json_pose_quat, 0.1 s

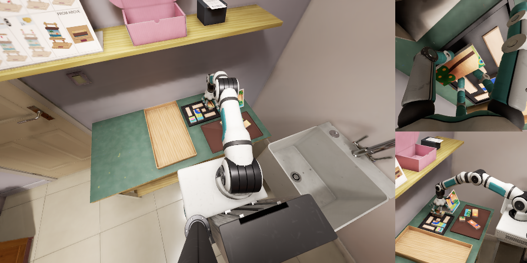R 743 -152 58, 1 0 -100, -10 100 0, 55, tips 0 -36 147, 108 -35 133, 21 29 147, -21 29 147, -110 -35 132. Base. Camera 8 168 938, 48 -14 -87, -27 -96 0
{"arm": {"position": [0.743, -0.152, 0.058], "rotation": [0.002, -0.049, 0.999, -0.001], "gripper": 0.055, "thumb": [0.000, -0.036, 0.147], "index": [0.108, -0.035, 0.133], "middle": [0.021, 0.029, 0.147], "ring": [-0.021, 0.029, 0.147], "little": [-0.110, -0.035, 0.132]}, "base": [0.000, 0.000, 0.000]}

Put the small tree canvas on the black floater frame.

{"arm": {"position": [0.743, -0.152, 0.055], "rotation": [0.003, -0.049, 0.999, -0.001], "gripper": 0.040, "thumb": [0.000, -0.034, 0.147], "middle": [0.019, 0.027, 0.147], "ring": [-0.020, 0.027, 0.147], "little": [-0.111, -0.036, 0.131]}}
